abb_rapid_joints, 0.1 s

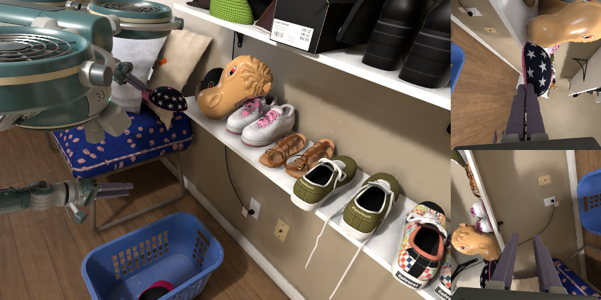R joints -38 41 -38 126 -83 -9 16, 196 -35 803, 69 65 -32, -44 3 -90, 25. L joints -51 -1 88 129 -59 84 37, 132 351 966, 90 -26 -36, 39 9 92, 1. Torso joints 511. Camera 498 -675 1421, -3 84 -55, 99 11 12
T_ROB_R: MoveAbsJ [-38.4,41.2,-38.1,125.9,-82.7,-9.3,16.3], vmax, fine, tool0;
T_ROB_R: g_MoveTo 25.0;
T_ROB_L: MoveAbsJ [-50.8,-0.8,88.3,128.9,-58.9,84.2,37.3], vmax, fine, tool0;
T_ROB_L: g_MoveTo 1.3;
Set_torso [511.2];

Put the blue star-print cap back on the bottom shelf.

T_ROB_R: MoveAbsJ [-38.5,41.0,-37.9,125.7,-83.3,-9.1,16.8], vmax, fine, tool0;
T_ROB_L: MoveAbsJ [-50.0,5.2,97.8,125.2,-58.8,85.1,43.4], vmax, fine, tool0;
T_ROB_L: g_MoveTo 0.4;
